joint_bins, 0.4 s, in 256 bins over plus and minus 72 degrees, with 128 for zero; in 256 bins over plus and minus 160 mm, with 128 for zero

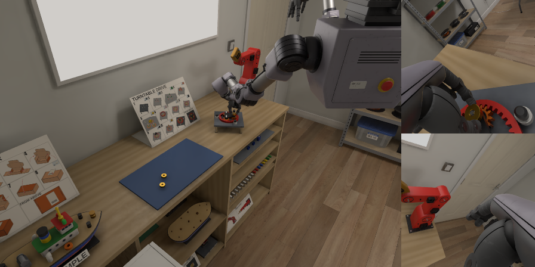R joints 78 -23 73 161 115 -173, 622 38 645, 0 0 -100, 100 0 0, 96, tips 15 -12 123, 26 105 124, 5 106 125, -16 106 122, -40 102 103. L joints 35 15 52 49 -78 -77, 585 318 99, 0 -1 -100, -46 89 -1, 10, tips 15 -29 124, 22 -63 126, 5 -45 63, -12 -43 56, -28 -40 51. Torso joints 762. Base. Camera -870 538 891, 84 -1 -54, -1 -100 0

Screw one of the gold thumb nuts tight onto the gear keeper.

128 128 128 128 128 128 255 128 128 128 128 128 128 128 128 128 128 128 128 128 128 128 133 128 120 128 125 117 0 128 129 128 128 128 128 128 128 128 128 128 128 128 128 128 128 128 128 128
